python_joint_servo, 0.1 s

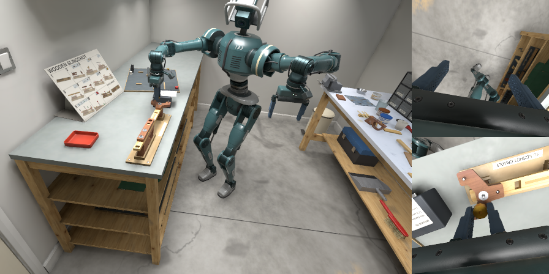R joints 83 17 -77 67 -100 97 -82, 563 -90 145, 0 0 -100, 76 65 0, 25. L joints 9 107 -3 93 -73 95 -133, 353 536 267, -1 1 -100, 71 -71 -1, 110. Torso joints 426. Base. Camera 1158 855 690, -60 -55 -58, -73 68 10
right.servo_j([1.453, 0.298, -1.351, 1.166, -1.743, 1.694, -1.439])
right.gripper.move(0.025)
left.servo_j([0.156, 1.873, -0.058, 1.625, -1.272, 1.665, -2.323])
left.gripper.move(0.110)
torso.move(0.426)
base.move(0.000, 0.000, 0.000)

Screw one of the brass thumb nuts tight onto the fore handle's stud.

right.servo_j([1.447, 0.270, -1.355, 1.124, -1.750, 1.669, -1.479])
right.gripper.move(0.013)
left.servo_j([0.157, 1.872, -0.059, 1.625, -1.271, 1.665, -2.323])
